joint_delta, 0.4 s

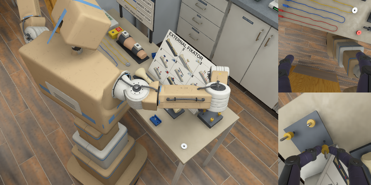R joints 99 63 -121 89 -67 4 -17, 360 -487 80, 0 0 -100, -67 74 0, 10, tips 0 -13 146, 0 14 146. L joints 146 41 -118 127 -75 38 -100, 299 281 327, 0 0 -100, 0 -100 0, 126, tips 0 75 146, 0 -74 147. Torso joints 590. Base. Camera -402 -587 1215, 47 33 -82, 57 -82 0

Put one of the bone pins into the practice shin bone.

R537482535645444475632490t500512495i500482493 L499500499499500499499500 B500500500
